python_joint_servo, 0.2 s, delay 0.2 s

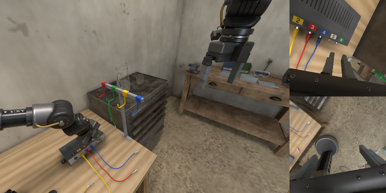R joints -11 147 39 107 -84 57 137, 391 -353 481, 0 0 -100, 0 -100 0, 110. L joints 101 21 -116 97 -48 -12 -146, 620 108 108, 39 -21 -90, 67 -60 44, 20. Torso joints 737. Base. Camera 136 -26 635, 81 -25 -53, -29 -96 0
right.servo_j([-0.195, 2.564, 0.679, 1.860, -1.463, 0.998, 2.385])
right.gripper.move(0.110)
left.servo_j([1.756, 0.365, -2.029, 1.696, -0.845, -0.212, -2.542])
left.gripper.move(0.020)
torso.move(0.737)
base.move(0.000, 0.000, 0.000)

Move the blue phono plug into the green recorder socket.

left.servo_j([1.789, 0.186, -2.119, 1.673, -1.058, -0.231, -2.500])
